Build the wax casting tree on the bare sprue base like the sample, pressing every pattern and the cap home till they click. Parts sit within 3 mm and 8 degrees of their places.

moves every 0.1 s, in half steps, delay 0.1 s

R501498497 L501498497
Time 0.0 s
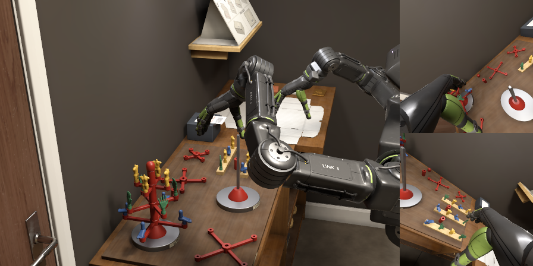C524 R574673671500600500409501541096t515488623i521606624m504606625r487607622l472604602e651657703 L513653594500600500591500459096t515512623i521394624m504394625r487393622l472396602e536637513

R501494497 L501494497
R502484499e500486500 L501484497e500486500
R502470499e502470499 L503470498e500472500
R501456497e500462500 L503458498e500462500
R502448496e494458499 L501450497e499458503
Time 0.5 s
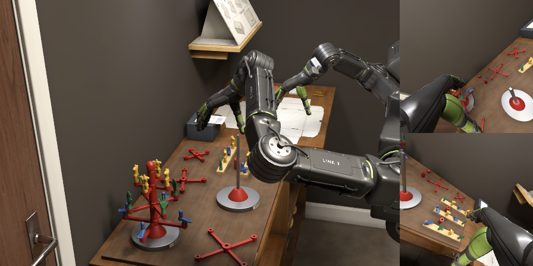C524 R574668671500600499409501541096t515488623i521606624m504606625r487607622l472604602e651654703 L513648594500600500591500459096t515512623i521394624m504394625r487393622l472396602e536633514

R502450496e497456499 L501448497e501454502
R502456499e500460500 L502456499e500458500
R502456499e500460500 L503458498e500460500
R501456497e498458501 L503456498e500460500
R501458497e500460500 L501458497e500460500
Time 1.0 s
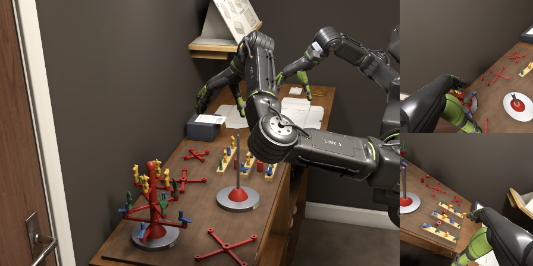C524 R574655671501600499409501541096t515488623i521606624m504606625r487607622l472604602e650642703 L513636594500600500591500459096t515512623i521394624m504394625r487393622l472396602e537621514

R501460497e500462500 L501462497e500462500
R502462499e500464500 L501462497e500464500
R503460498e500464500 L502460496e498464501
R503458498e500460500 L503458498e498462501
R501460497e500460500 L502460499e500460500
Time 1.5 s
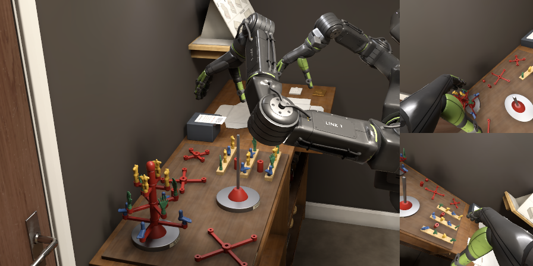C524 R574644671500600499409501540096t515488623i521606624m504606625r487607622l472604602e650632703 L513625594500600500591500459096t515512623i521394624m504394625r487393622l472396602e537610514

R501468497e503464501 L501468497e499466498
R502480496e503476501 L502482496e498478497
hold
hold
hold
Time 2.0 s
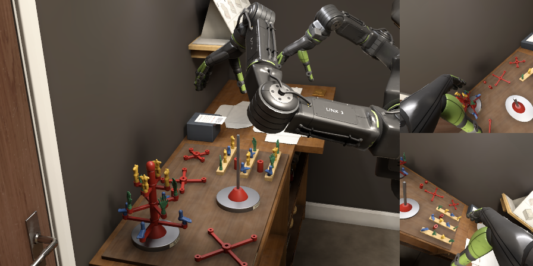C524 R574639671501600499409501541096t515488623i521606624m504606625r487607622l472604602e651624703 L513620594500600500591500459096t515512623i521394624m504394625r487393622l472396602e536603513

hold
hold
B503498502
B512493508
B525485517
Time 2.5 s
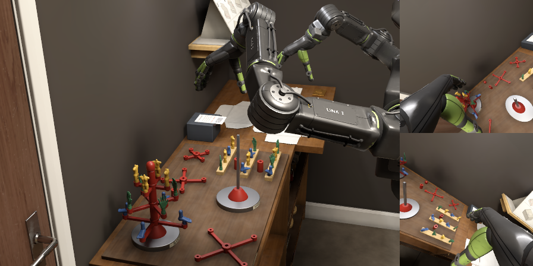C524 R573639671500600500408500540096t515488623i521606624m504606625r487607622l472604602e650624703 L513619594500600500592500460096t515512623i521394624m504394625r487393622l472396602e536603514

B536478525
R490506514 B541475529
B541476528
B535480523
B523486516
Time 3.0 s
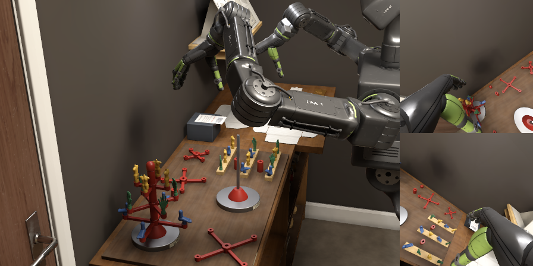C524 R548640685501600499405501531096t515488623i521606624m504606625r487607622l472604602e625624721 L495620602501600499595499469096t515512623i521394624m504394625r487393622l472396602e529603522

B509494507
hold
hold
hold
hold
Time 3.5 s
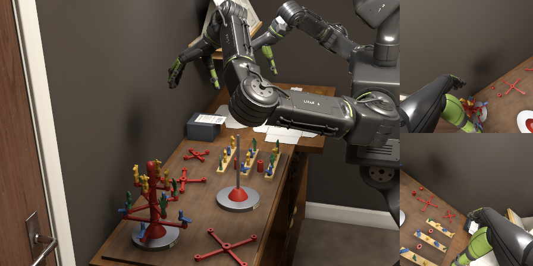C524 R546638684500600500404500529096t515488623i521606624m504606625r487607622l472604602e617624726 L495619600500600500596501471096t515512623i521394624m504394625r487393622l472396602e526603523

hold
L497500502
hold
hold
hold
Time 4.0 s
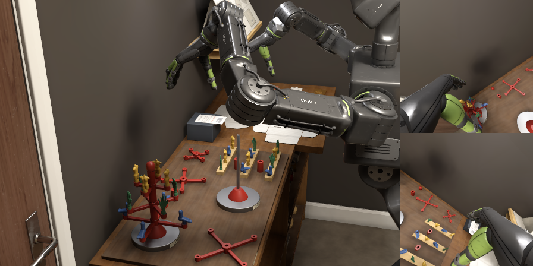C524 R544639686501600499404501529096t515488623i521606624m504606625r487607622l472604602e617624726 L493620602500600500596500471096t515512623i521394624m504394625r487393622l472396602e526603524

hold
Li499500500m500507500r500502500
Li497500500m500533494r500520501l501508504
Li495500500m501555473r501551487l503537506
L503498498m502549457r502561457l507561486
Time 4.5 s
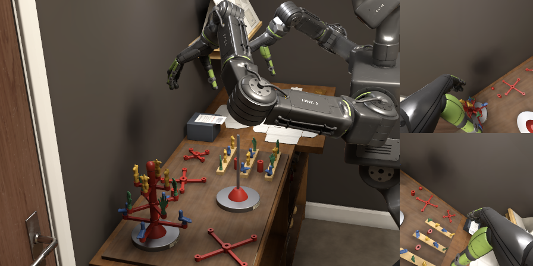C524 R544639685501600500404501529096t515488623i521606624m504606625r487607622l472604602e617624726 L493620602500600500596500471091t515512623i519394624m504418622r488408623l473402605e526603524

Li497500500m502526462r502540448l506552460
Lm501508479r502514464l504525456
Lm500503492r501501487l500503475
Lm500500495l500500492
R502498499 L502498496500502500500t500495501i500509501r500499496l500499495
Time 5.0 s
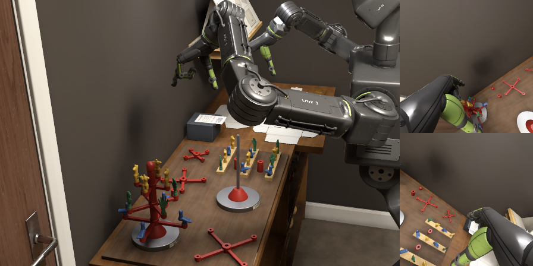C524 R544639685501600500404501529096t515488623i521606624m504606625r487607622l472604602e617624726 L493619602500600500596500471071t515512623i515395624m506457577r490460569l478461564e526603524

R503496505492496503500 L506492484504512499500t500488501i500516501
R509502513483492504500 L513492466508524497500t500485501i500515501m500500499r500500498
R515546526470484506500 L523524445509536496500t500487500i500513500
R521596537458478510500 L530560428511546495500t500488500i500512500
R522622538451476510500 L531584422513552491500t500488500i500505500
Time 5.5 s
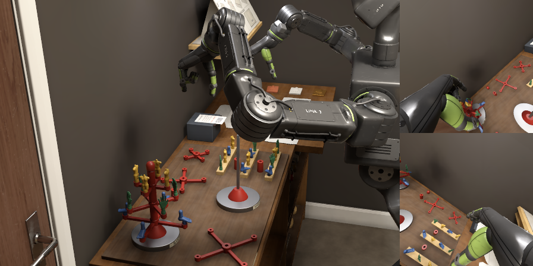C524 R546647689498598482402502520096t515488623i521606624m504606625r487607622l472604602e629626727 L496623593503600505587500451044t515495624i515415625m506456574r490460566l478461560e528608514

R519624535450478508500 L529590426512554489500t500495500i500504500
R513628533453480506500 L525594431511554488500t500496500
R507626527460484506500 L521598435511552488500t500501500i500501500
R504604517472490502500 L521600439508552487500t500491499i501510499m500500499r500500499l501500499
R505576507484492501500 L522602441505554487500t500498500i500501500m501500500r499500500l501500500e540534463
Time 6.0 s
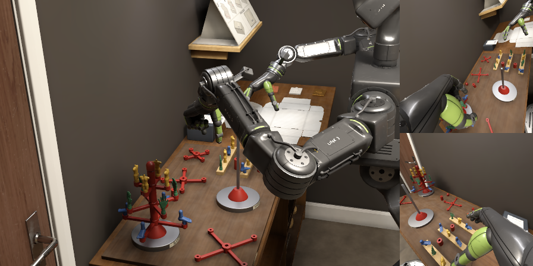C524 R549680696500582443400500501096t515488623i521606624m504606625r487607622l472604602e648628726 L504649575518598511552500415033t515487624i515421625m506456574r490460566l478461560e542628489

R504538499 L521602446505552487500t500490499i500508499m500500499r500500499l500500499e524528481
R503510498498500501500 L521604449505550487500t499502500i499495500m500500501r500500501l500500501e509532496
R502498499 L519608453503550486500t500503500e499532506
L516610460501548487500e488536518
L514612468499544488500
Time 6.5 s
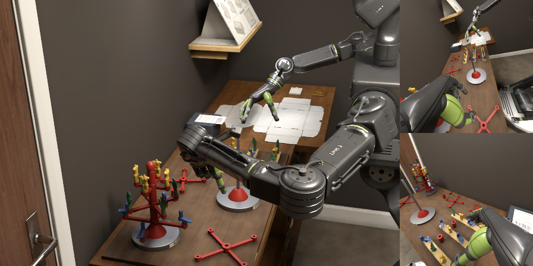C524 R550687697500579438400500499096t515488623i521606624m504606625r487607622l472604602e646631726 L510678561535594503507500400029t515483624i515422625m506456574r490460566l479461560e548637484

R502498499 L513614474498540489500
L511612478499536491500
L509606484498530494500
L506586491498520497500
L502562496499512498500
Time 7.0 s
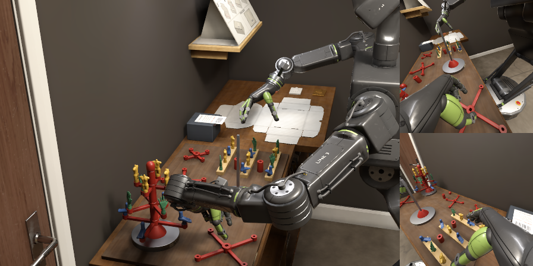C524 R550687697500579439400500499096t515488623i521606624m504606625r487607622l472604602e646631726 L513709554542590489474500404031t515485624i515421625m506456575r490460567l479461560e543650493

L502530499r500500499
hold
hold
hold
hold
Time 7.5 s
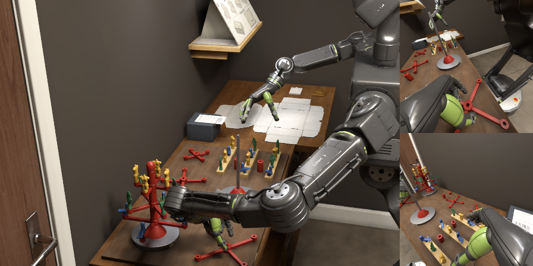C524 R550687697500579439400500499096t515488623i521606624m504606625r487607622l472604602e646631726 L513715554542590488471500404031t515485624i515421625m506456575r490460566l479461560e542654496

hold
R502496499 L500496500
hold
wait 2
L499514498499500498500t500488500i500512500
L496530498e490508517
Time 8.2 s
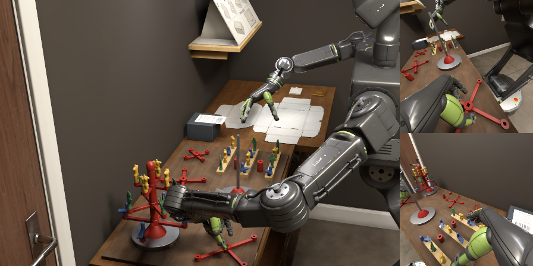C524 R550687697501579439400500499096t515488623i521606624m504606625r487607622l472604602e646631726 L513715554542590488471500404030t515484624i515422625m506456575r490460566l479461560e542654496

L497528499t500489500i501512500
L497516499t500499500i501502500l500500499
L502508499t500494499i501507499m500500498r500500499l500500498
Lt501488497i502512497m500500497r500500497l500500497
Lt501484495i502516495m500500497l501500497
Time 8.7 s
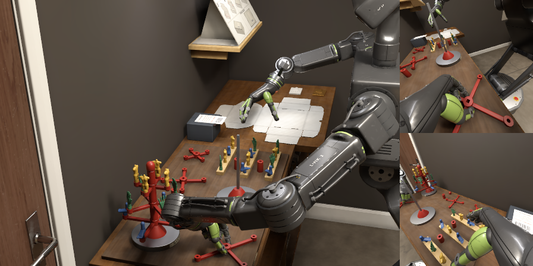C524 R550687697501579439400500499096t515488623i521606624m504606625r487607622l472604602e646631726 L512721555543590487471500404012t515472624i516435625m506456573r490460565l478461559e540656499

Lt501485496m500500497r500500497
Lt501485496i501515495m500500497r500500497l501499498
Lt502485496m500500497l501500498
Lm500500497r500500497l500500498
hold
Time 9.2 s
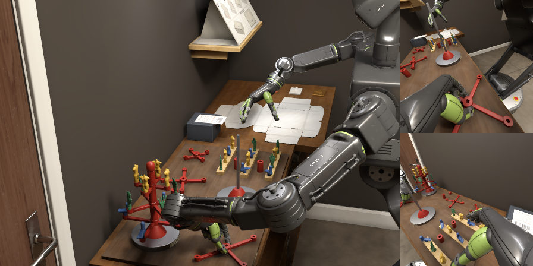C524 R550687697501579439400500499096t515488623i521606624m504606625r487607622l472604602e646631726 L512721554543590487471500404010t515471624i515436625m506456569r490460561l479460555e540656499

L502494499m500500497r500499497l500500498
L502474499
L502448499m500500497l500499498
L502420503500494500500
L504398512500488500500m500499498r499499499
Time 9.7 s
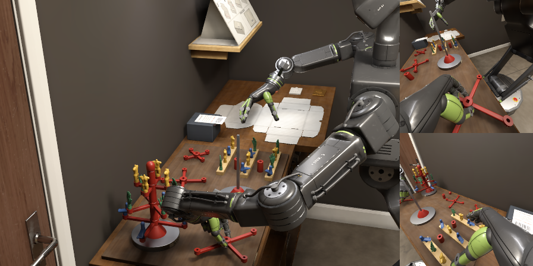C524 R550687697501579439400500499096t515488623i521606624m504606625r487607622l472604602e646631726 L512713555543590487471500404010t515471624i515436625m507456564r490459557l479460552e541654497

L509392530500484500500
L512396550500478500500t501485496r500499499l500499499e500464486
R502498499 L514406563502472499500e495470493
L515414575502470499500e493478500
L518420582500470500500r499498499e489478505
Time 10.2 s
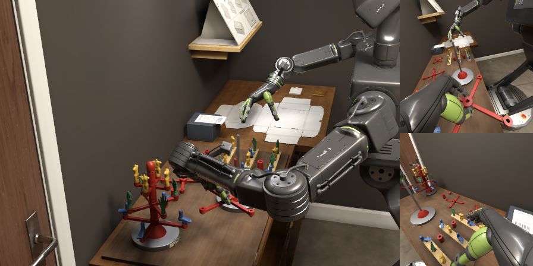C524 R550687697500579439400500499096t515488623i521606624m504606625r487607622l472604602e646631726 L515686567544590496491500400011t515471624i515436625m507455563r490458556l478458551e542644492

L519426587500468500500
L521432590502466499500
L522436595503466501500
L522442599501468502500
L522448599500468500500
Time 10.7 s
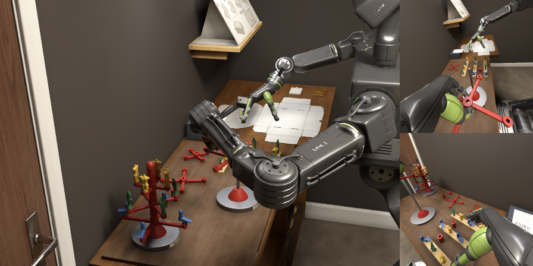C524 R550687697501579439400500499096t515488623i521606624m504606625r487607622l472604602e646631726 L520667593543590509521500402011t515471624i515436625m507455563r489457556l478458551e536639497

L524456598502468499500e464472554
L523464593502470499500
L517488566502478499500
L510510539503486501500
L505512514501492502500
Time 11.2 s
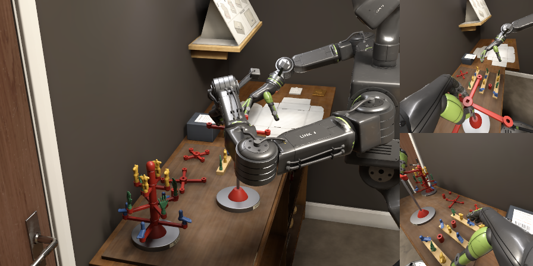C524 R550687697500579438400500499096t515488623i521606624m504606625r487607622l472604602e646631726 L525659617539590519545500410011t515471624i515436625m507455563r489457556l478458551e527634511

hold
hold
hold
hold
hold
L502500496
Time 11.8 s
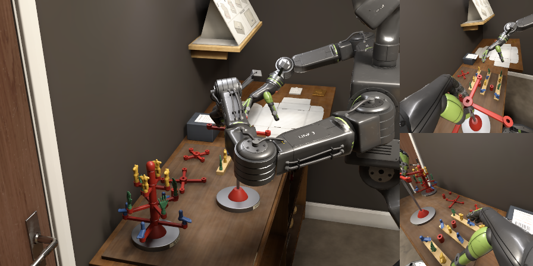C524 R550687697500579438400500499096t515488623i521606624m504606625r487607622l472604602e646631726 L525661618538590521547500412011t515471624i515436625m507455563r489457556l478458551e527634512

hold
hold
hold
L501500497501500497500
L501504497
L501508497501500497500
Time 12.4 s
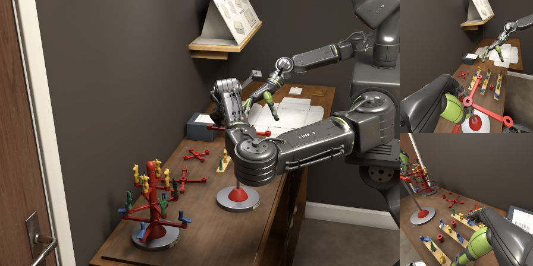C524 R550687697501579438400500499096t515488623i521606624m504606625r487607622l472604602e646631726 L525661618540589521547500412011t515471624i515436625m507455563r489457556l478458551e527635512

L501508497
L501506497
L501506497
L501506497
L502508496
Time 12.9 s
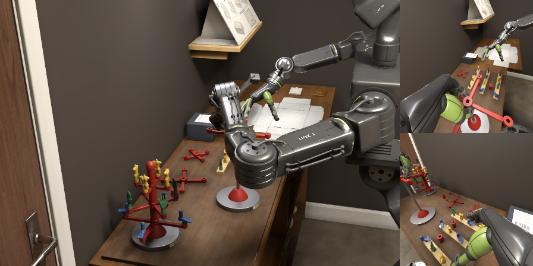C524 R550687697501579438400500499096t515488623i521606624m504606625r487607622l472604602e646631726 L525663618540589521547499412011t515471624i515436625m507455563r489457556l478458551e527636512

L502506496
hold
hold
L501542497
L501584497
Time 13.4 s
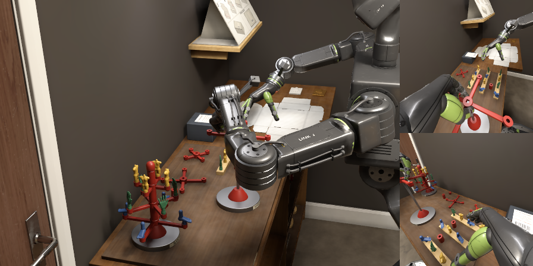C524 R550687697500579438400500499096t515488623i521606624m504606625r487607622l472604602e646631726 L525665618540589521547499412011t515471624i515436625m507455563r489457556l478458551e528637511

L502596496
L502590496
L502584496e510532500
L502580496
L502572496
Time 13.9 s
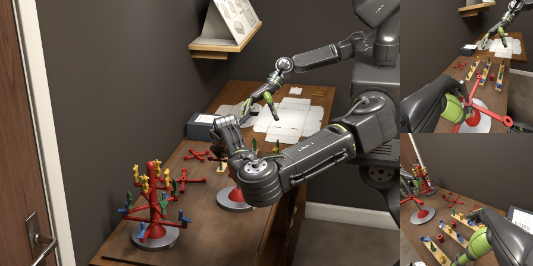C524 R550687697500579438400500499096t515488623i521606624m504606625r487607622l472604602e646631726 L525689618541589521547499412010t515471624i515436625m507455563r489457556l478458551e530648511

L502568496
L502562496
L502554496
L502534496
L502514496
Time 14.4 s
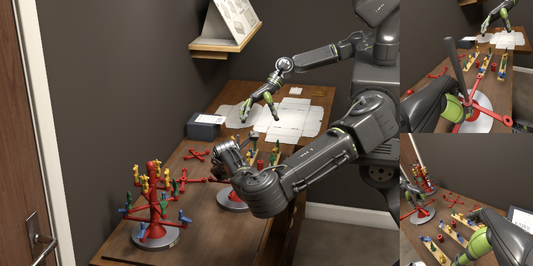C524 R550687697501579438400500499096t515488623i521606624m504606625r487607622l472604602e646631726 L525707618541589521547500412010t515471624i515435625m507455563r489457556l478458551e533656512

hold
hold
hold
Ri501500500r500492501l500499501
Ri502500500m501500500r500462496l502480507
Ri502500500m502500500r502438471l505448498
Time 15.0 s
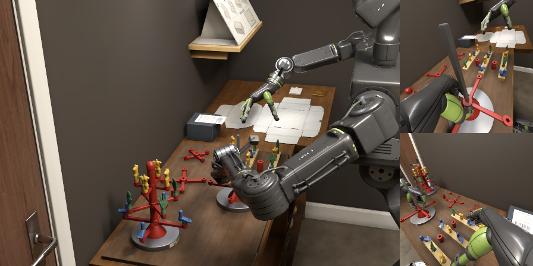C524 R550687697500579438400500499096t515488623i522605624m504606625r487600622l472603603e646631726 L525709618540589521547500412010t515470624i515435625m507455563r489457556l478458551e533657512

Rr502448450l507438471
Rr503476452l505461452
Rl502488463
Rl500501484
Rr500500498l501500497
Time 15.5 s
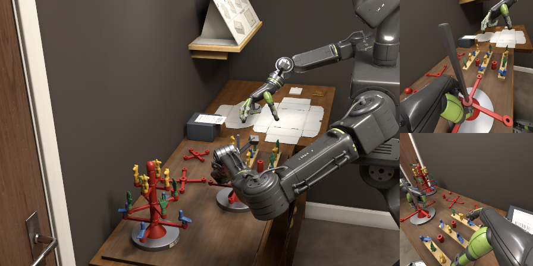C524 R550687697500579438400500499096t515488623i523606624m506606625r490540567l479538563e646631726 L525709618540589521547500412010t515470624i515435625m507455563r489457556l478458551e533657512

R501496497500498500500t500511501i500485501m500488500l500501498 Lt500493498i501508498
R499492496502496499500t500512501 Lt500499500i500501500
R498490497503494501500t500513501i501488500m500488500 L501498497t500502500i500498500
R498490497503494501500t500512500i501489500m500488500 L501496497t500504500i500496500
R498486497503492501500t500512500i500488500m500488500 L501484497t500508500i500494500m500501503r500501502l500501501
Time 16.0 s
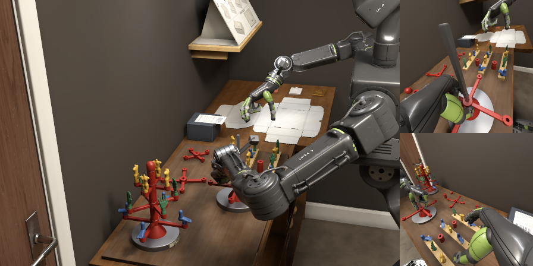C524 R549686697503579439400500495075t515502625i524589625m506593625r490540566l478539560e645631726 L525709618540589521547500412013t515472624i515433625m507455563r489457556l478458551e533657512

R495478496506486501500t500511500i500488500m500488500 L500464493500498500500i500493500m500500506r501504504l501503503
R484480494509472503500t500511500i500488500m500488500 L492444471502492499500i500497500m500500506r500501505l500501504
R470490489515454504500t500510500i500488500m500488500e426526505 L481434438502488496500m500500506r500501503l501501503e515458441
R460498484521442505500t500510500i500494500m500489500 L474438409503484493500m500501505r500499504l500499504e530454421
R456504482522438507500t500509500i500496500m500495500 L468450393505482494500m500501504l501501504e546458412
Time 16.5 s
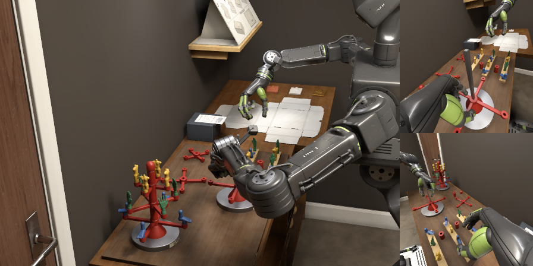C524 R545683696516585450405499467037t515519625i524569626m506573625r490540566l478539560e636635727 L522697609540588524553499415023t515479624i515427625m507456571r490459561l478460555e535651505

R460510481518436509500t500503500m500496500 L469462388505482494500r500499503l501501504
R465512485518436512500m500499500 L469466385505482494500r500500502
R466514487516438516500t500505499i499497499m500496499r500500499l501500499 L469474385504482492500l500500501
R466516487514436517500t500502500i500500499m501500500 L467478382505482494500r500501501
R469520487513436518500i500501500 L467482382505482494500r500501501
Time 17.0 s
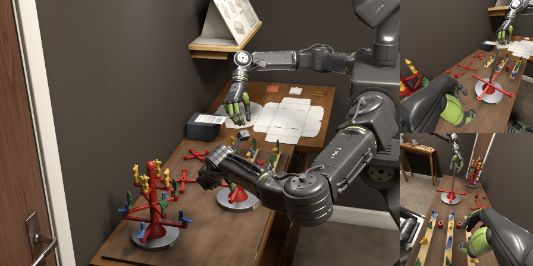C524 R534687693527594480441499419025t515526624i523566625m506566625r490540566l479539560e609642723 L513688578540584536567500426022t515479624i515427625m507457574r490459565l479461559e551640482

R472522488509436520500m500501500e430504468 L465486383505482494500
R473524489506436523500e434502468 L466490385505482494500
R474526491503436522500e441508463 L469494388507482495500
R477534492503436522500e445510463 L473500402505484497500
R478540493500438522500e449508462 L483508429503490498500
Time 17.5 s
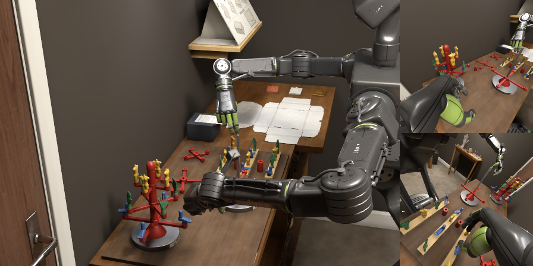C524 R525694691514599499499499400026t515526625i524568625m506567625r490540566l479539559e590644713 L503685546536580548579500439022t515479624i515427625m507457574r490460566l478461560e567632471

R483544497496446519500 L492510460502494499500
R492546498496458515500 L497506485
R500538500498474508500 L502500499
hold
R503502501498498501500
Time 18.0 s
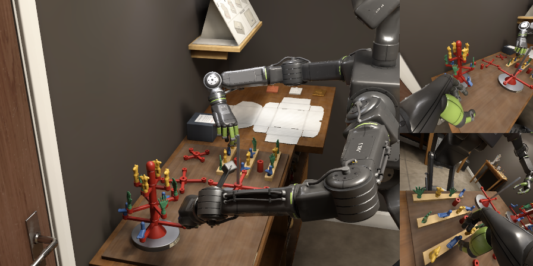C524 R521706690501600500537500407026t515526625i524568625m506567625r490540566l479539559e581648705 L500687539535579551582500442022t515479624i515427625m507457574r490460566l478461560e569630470

hold
hold
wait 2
R502498503 L503496505
hold
L502498503
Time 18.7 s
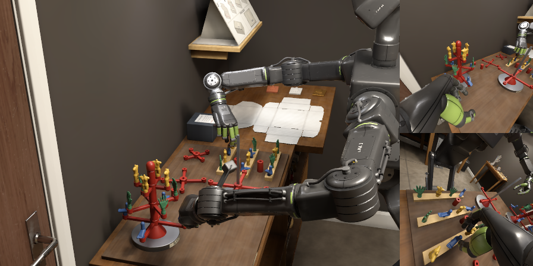C524 R521706690500600499537499407026t515526625i524568625m506567625r490540566l479539559e581648705 L501687539535579550582500442022t515479624i515427625m507457574r490460566l478461560e569630470

L502498503
hold
R503500501t500506500i500495500m500496500
R501514504501500502500
R499532506499500503500t500506500i500495500m500495500
R501532504t500505500i500495500m500495500
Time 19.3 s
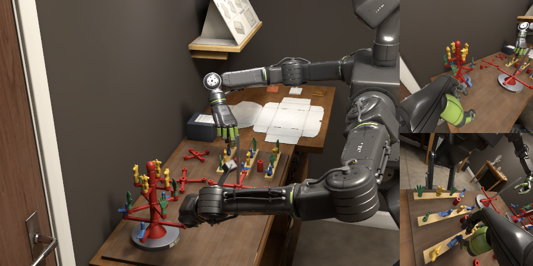C524 R521707690500600500537500407019t515530625i524564625m506564625r490540566l479539559e580648705 L501687540535579550582500442022t515479624i515427625m507457574r490460566l478461560e569630470

R502520503t500505500i500495500m500495500
R503508501t500505500i500495500m500495500
Rt500505500i500495500m500495500
R503498501t500505500i500494500m500495500
Rt500500499i500494500m500501500
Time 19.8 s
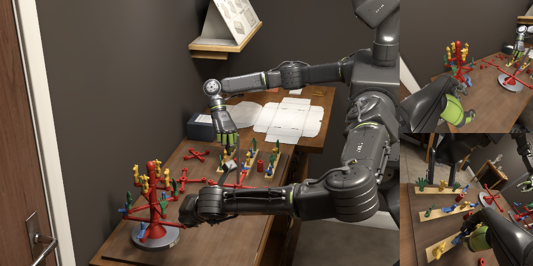C524 R521712691499600499537500407006t515537625i524557626m506557626r490540566l479539559e580651703 L501687540535579550582500442022t515479624i515427625m507457574r490460566l478461560e569630470

Rt500507497i499498498m500498498
Rt501513495i498496497m500495497r500501498l500500498
Rr500500497
Rr500500497l500500497
Rr500500497
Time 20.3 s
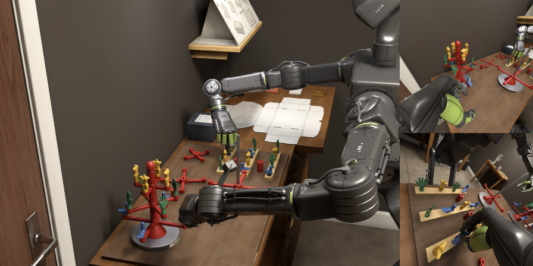C524 R521712691499600499537500407003t515538624i524555625m506557625r490541564l479540558e580651703 L500687540535579550582500442022t515479624i515427625m507457574r490460566l478461560e569630470

Rr500500497l501501498
R503496501t501510497r500500497l501501498
R503476498
R504452492500502500500r500501497l500500498
R508436463500508500500
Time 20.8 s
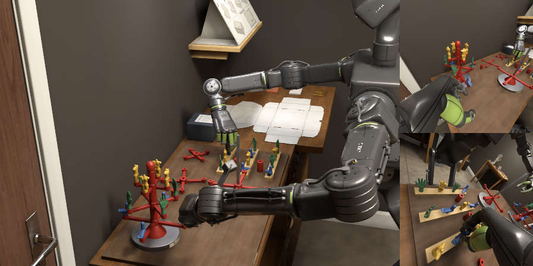C524 R521711690499600499537500407003t515538624i524555625m506557625r490540560l479540554e580650704 L500687540535579550582500442022t515479624i515427625m507457574r490460566l478461560e569630470

R516432428500512500500m500494498l500500498e527484528
R521442403500514500500r499501498l500501498e522488521
R520456389500516500500t502512496i499494498m499493497e512496511
R523470385497516499500t502514496r499501499e504504502
R524478384497516499500t502515495i499493497m499492496r500502499
